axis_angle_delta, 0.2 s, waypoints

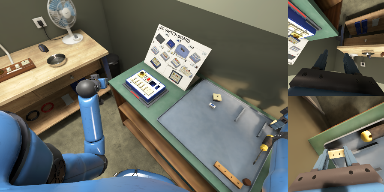R 552 -644 36, 0 0 -100, -65 76 0, 47. L 542 359 167, 75 23 -62, -30 95 0, 50. Base. Camera 102 16 702, 58 13 -80, 21 -98 0

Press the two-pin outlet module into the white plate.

right position: 0.0 0.0 0.0; rotation: -0.26 0.89 0.38 0.1; gripper: 3.8
left position: 0.0 0.0 0.0
base: 0.0 0.0 0.0
